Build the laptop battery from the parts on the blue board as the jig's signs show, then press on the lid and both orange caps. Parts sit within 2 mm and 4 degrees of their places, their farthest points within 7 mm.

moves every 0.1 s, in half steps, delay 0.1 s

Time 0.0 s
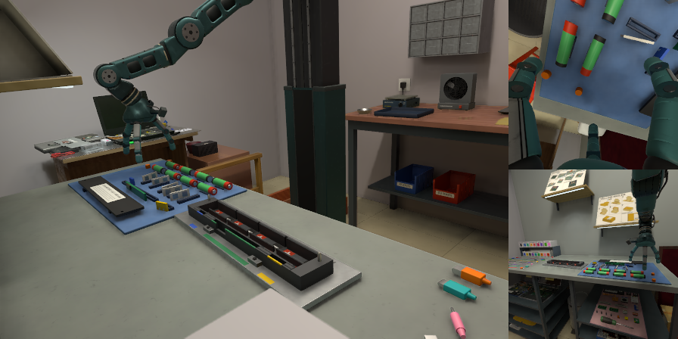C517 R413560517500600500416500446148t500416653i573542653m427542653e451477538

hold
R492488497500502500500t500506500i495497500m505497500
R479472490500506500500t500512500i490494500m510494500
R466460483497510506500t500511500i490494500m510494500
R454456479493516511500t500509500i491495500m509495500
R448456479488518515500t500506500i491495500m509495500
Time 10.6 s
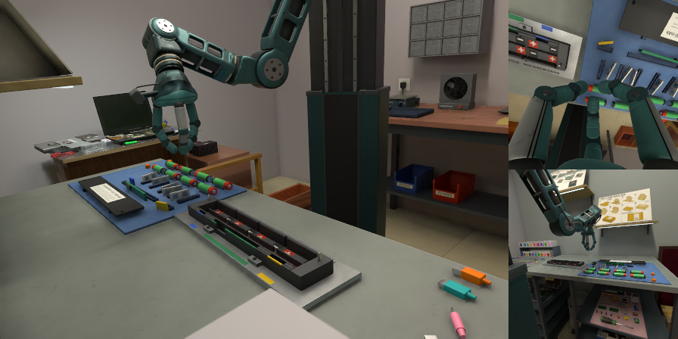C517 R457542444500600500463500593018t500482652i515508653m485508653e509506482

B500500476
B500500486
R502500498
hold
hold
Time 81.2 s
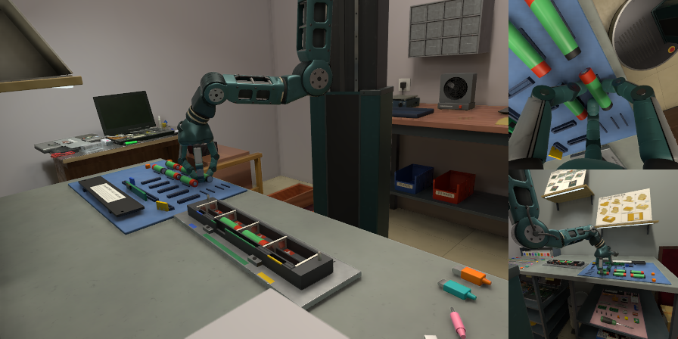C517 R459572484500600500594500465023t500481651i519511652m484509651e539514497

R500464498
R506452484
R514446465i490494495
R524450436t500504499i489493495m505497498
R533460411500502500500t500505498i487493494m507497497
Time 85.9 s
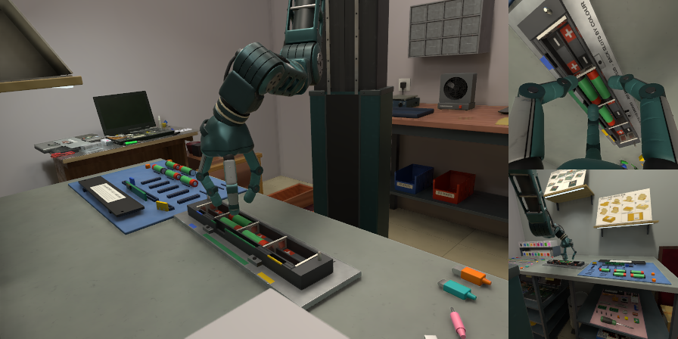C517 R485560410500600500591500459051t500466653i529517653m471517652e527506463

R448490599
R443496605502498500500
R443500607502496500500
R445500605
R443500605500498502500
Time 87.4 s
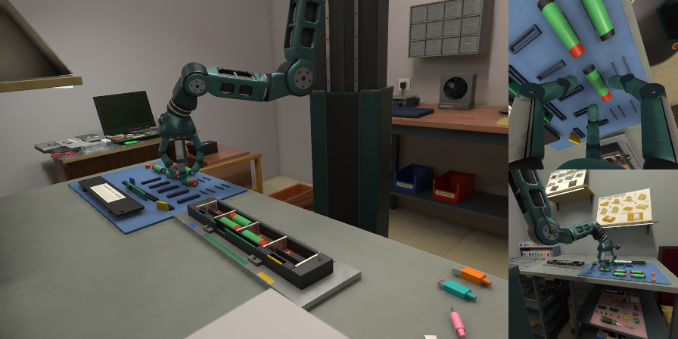C517 R449566478500600500594500465051t500466653i529517653m471517652e528513493

hold
R502516500t500504500i497498500m502499500
R502532500500498500500t500509500i492496500m507496500
R500530500t500513500i489494500m510494500
R500522500t500513500i489494500m511494500
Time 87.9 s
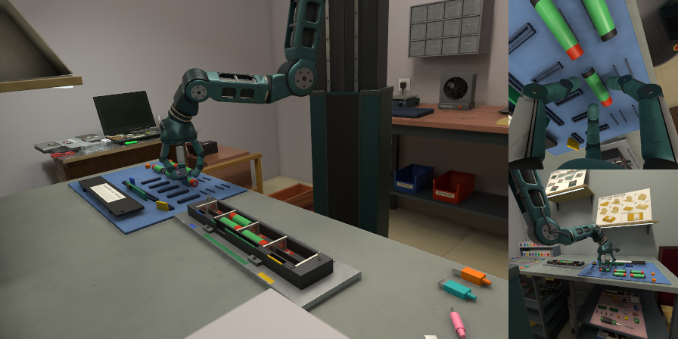C517 R449571478500600500594500465037t500474653i523513653m476514653e528513493

R500512500t500506500i495497500m510495500
Rt500501500i499499500m505497500
R500502500t500503499i495497498m502499499
Rt500507497i491495496m504498497
Rt500510496i487492494m508495495
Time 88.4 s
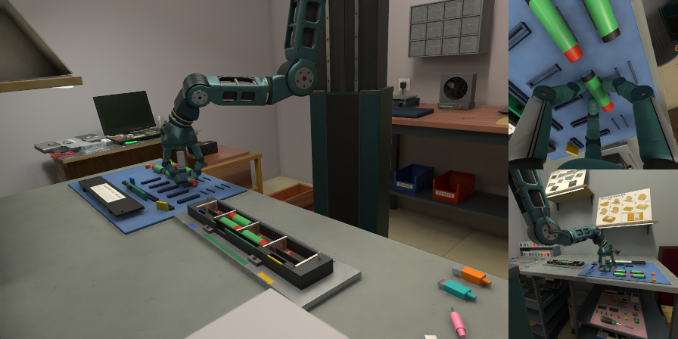C517 R449572478500600500594500465024t500481653i520511653m483510653e528513493

Rt500509496i486491493m510495495
Ri487492494
Ri487492494m508496496
Ri487492494
Ri487492494m508497497
R502498500
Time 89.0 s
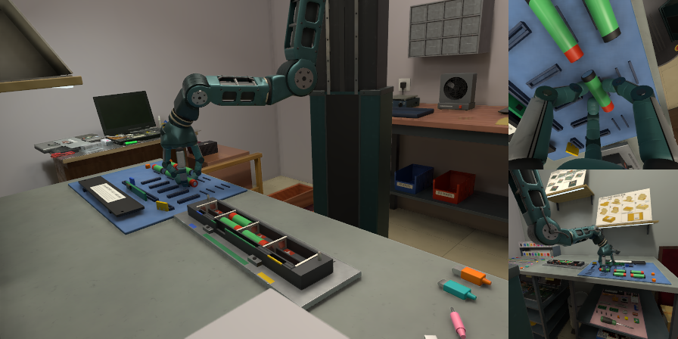C517 R449572478500600500594500465021t500484651i520511653m485509651e528513493

R502484500i486492494m508497497
R502466498m508497496
R505450486m507498496
R511444469i486491493m507499497
R520450442500502500500t501505498i486491493m506499498
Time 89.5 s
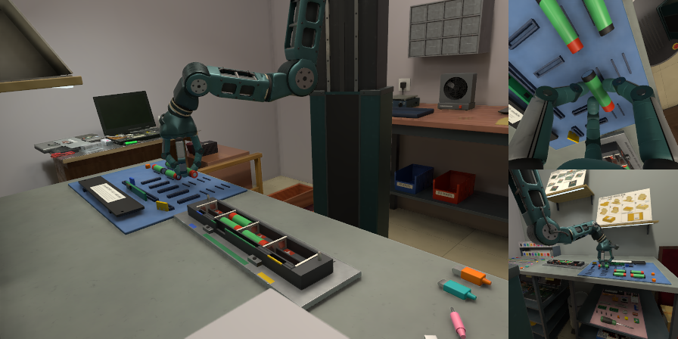C517 R450564476500600500594500465019t500485651i520512653m486508651e529513493

R528460418t501505498i486491493m506500498
R536476403500502500500t501505498i486491493m506500498
R539490395t501505498i486490493m506500498
R541496395498502498500t501505498i486490493m506500498
R539498395498504498500t501505498i486490493m506501498
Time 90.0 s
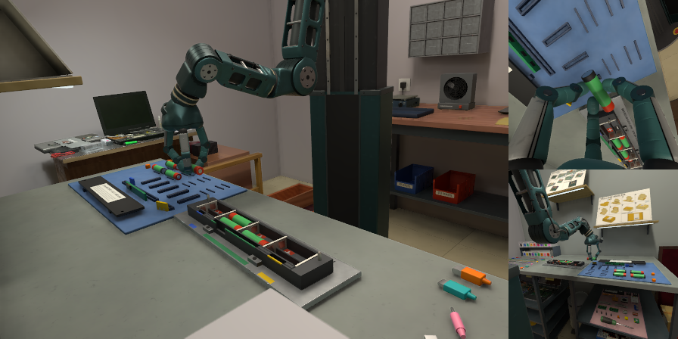C517 R459557451499600501593501464020t500485651i520512653m486508651e527512486

R539504395t501505498i486490492m506501498
R539508395t501505498i485490492m506501498
R536512401500502500500t501505498i485490492m506501498
R533516411t501505498i486490492m506502498
R525518434t501505498i486490492m506502498
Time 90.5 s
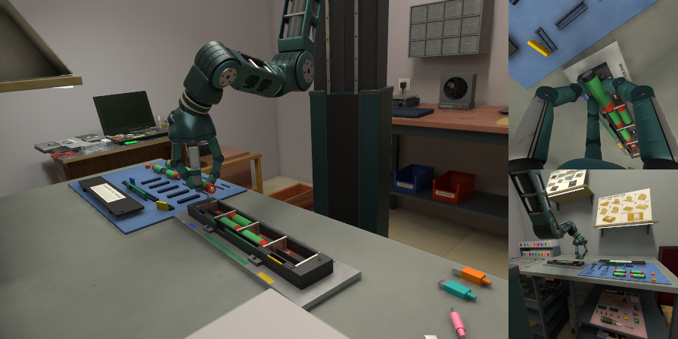C517 R470559421499600501592501461020t500484652i520511653m486508651e523507469

R516520459498502498500t501505498i486490492m506502498
R508518483t501504498i486490493m506502499
R502514496498500500500t501504498i486490493m506503499
R500508500t501504498i486490493m506503499
Rt501505498i486489492m506503498
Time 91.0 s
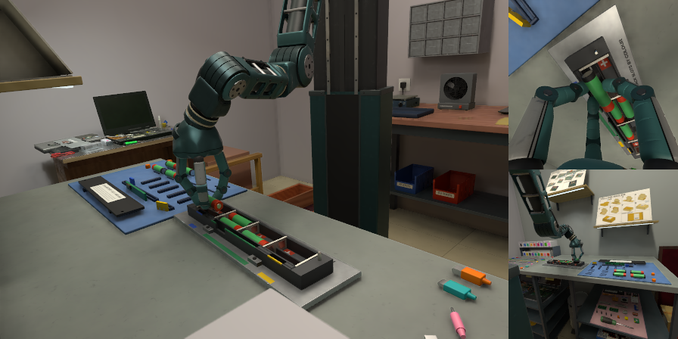C517 R472563415500600500592500461020t500484651i520511653m486508651e523506465

Rt501505498i486489492m506503498
Rt501505498i486489492m506503498
Rt501504498i486489492m506503498
R498504500t501504498i486489492m506503498
R498510500t501505498i486489492m506503499
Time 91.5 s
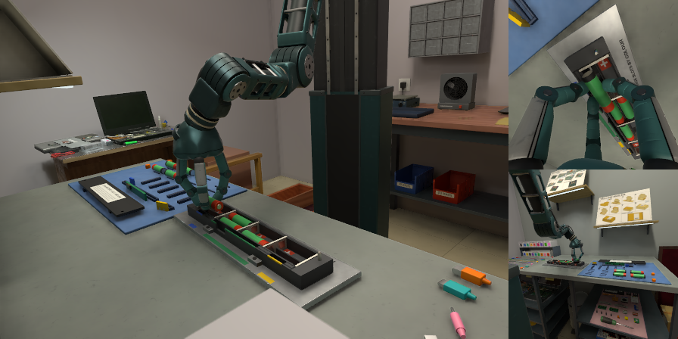C517 R472564415500600500592500461020t500484651i520511653m486508651e523506465

R500508500t501505498i486489492m506503499
R500504500t501505498i486489492m506503499
Rt501505498i486489492m506503498
Rt501505498i486489492m506503498
Rt501505498i486489492m506503498
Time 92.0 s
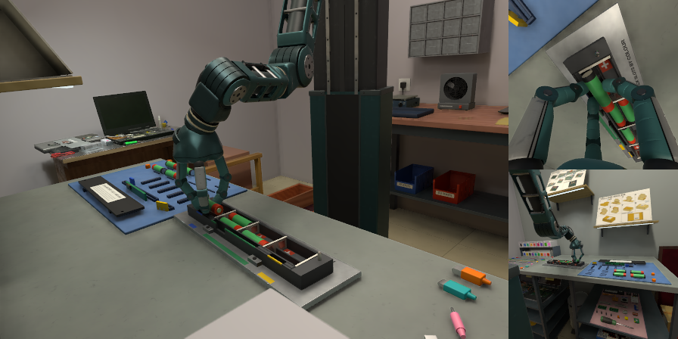C517 R472565415500600500592500461020t500484651i520511653m486508651e522506465

Rt501505498i486489492m506503499
Rt501503498i489492494m504502499
Rt500501500i496497499m501501500
R500498500t500499500i501500500m499500500
Rt500499500m499501500
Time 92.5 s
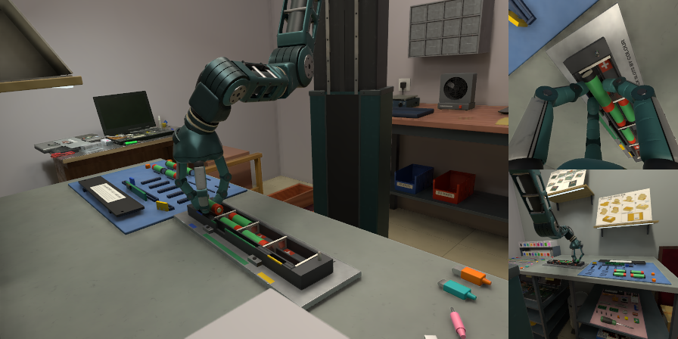C517 R472565415500600500592500461021t500484652i521512653m486508651e522506465

Rt500498500i501501499m498501500
Rt500497500i501501499m498501500
Rt500493500i503502499m496502500
Ri501501500m495503501
Rt500495500i499500500
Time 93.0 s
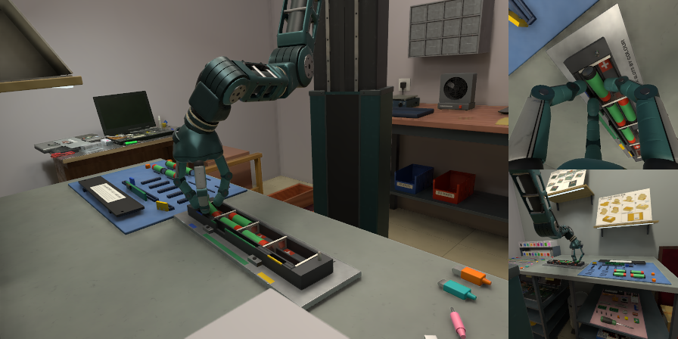C517 R472565415500600500592500461029t500478652i523514652m482510651e522506465

R500498500t500497501m497502501
R500494500
R502490502
R505488515
R505490529
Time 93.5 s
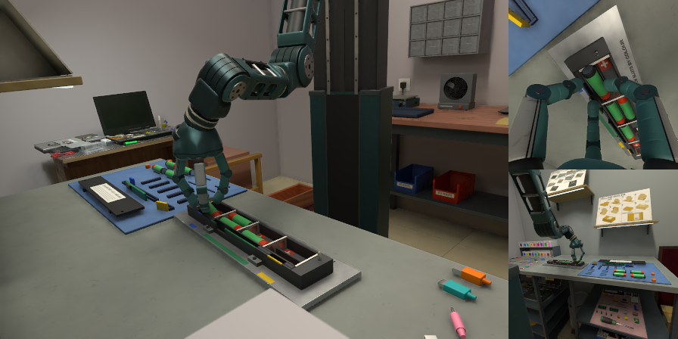C517 R472564416500600500592500461034t500474653i522513652m479512652e523506465

R506494537
R507496535
R504502520
R502506504
R502504496
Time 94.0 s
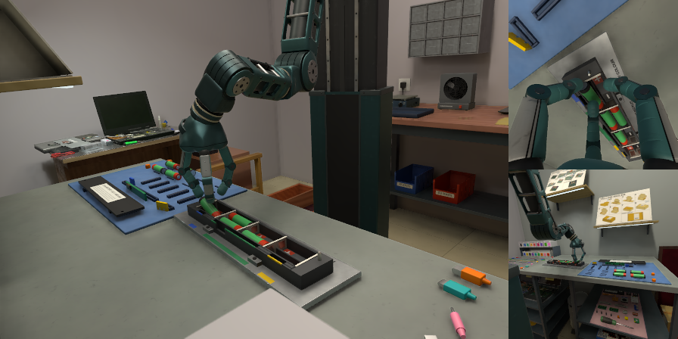C517 R474563423500600500592500461034t500474653i522513652m479512652e526509472

R503500492
R503500494
R502500496
R502500496
R502498496
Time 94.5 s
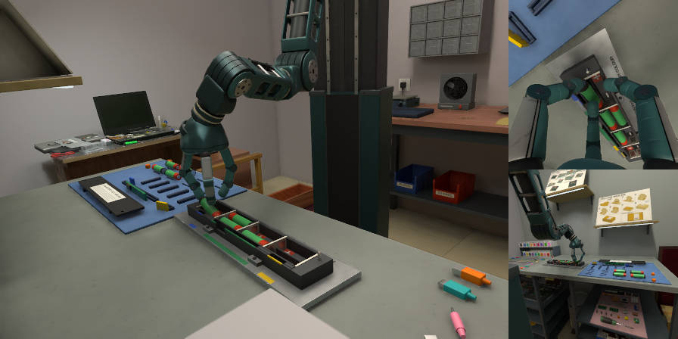C517 R474563422500600500592500461034t500474653i522513652m479512652e526508471

R502500496
R502500496
R502500498
R502500498
R502500496
